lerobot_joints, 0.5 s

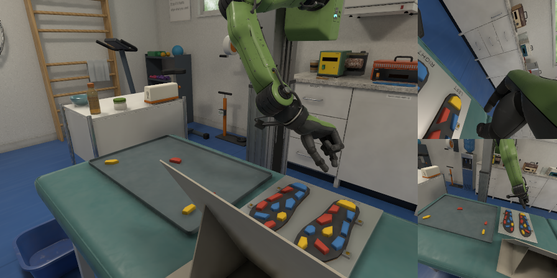R joints -53 79 81 39 2, 317 -491 156, 56 -11 -82, 25 97 4, 11, tips 15 28 124, 15 65 125, 6 44 74, -10 40 66. Torso joints 765. Base. Camera 478 -1119 452, -63 69 -36, 74 67 -2
{"j1.pos": -52.6, "j2.pos": 79.0, "j3.pos": 81.4, "j4.pos": 38.6, "j5.pos": 2.5, "grip.pos": 11, "thumb_x.pos": 15.2, "thumb_y.pos": 28.4, "thumb_z.pos": 124.0, "index_x.pos": 15.2, "index_y.pos": 65.2, "index_z.pos": 125.4, "middle_x.pos": 6.4, "middle_y.pos": 43.5, "middle_z.pos": 74.2, "ring_x.pos": -10.3, "ring_y.pos": 40.2, "ring_z.pos": 66.1, "t1.pos": 765.3, "forward.pos": 0.0, "left.pos": 0.0, "turn_left.pos": 0.0}

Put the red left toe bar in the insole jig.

{"done": true}
